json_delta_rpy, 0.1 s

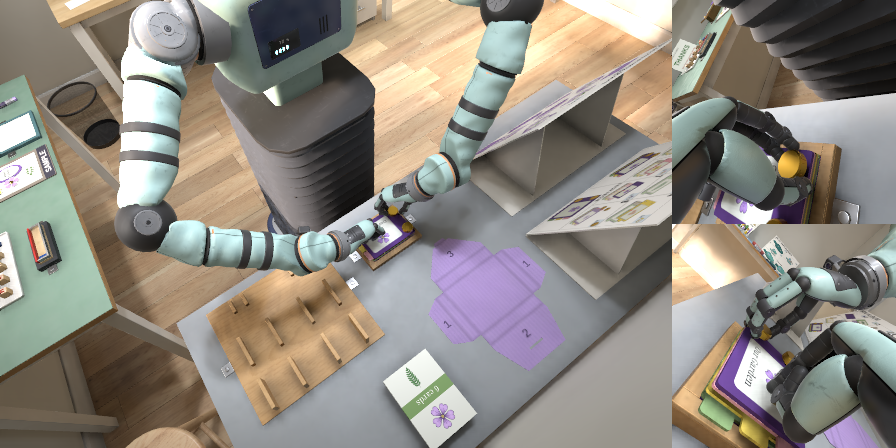R 386 -54 32, 4 42 -91, 8 90 42, 0, tips 18 37 68, 14 42 105, 5 37 63. L 358 28 38, 1 1 -100, 67 74 1, 23, tips 12 -21 104, 20 -57 106, 4 -57 106. Base. Camera 714 -304 819, -45 22 -86, 57 82 -9

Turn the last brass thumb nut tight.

{"left": {"position": {"x": 0.3, "y": -0.5, "z": 0.2}, "rotation": {"roll": 0.0, "pitch": 0.2, "yaw": 11.4}, "grip": 0.42, "middle": {"middle_x": 0.5, "middle_y": -1.7, "middle_z": -0.2}}}
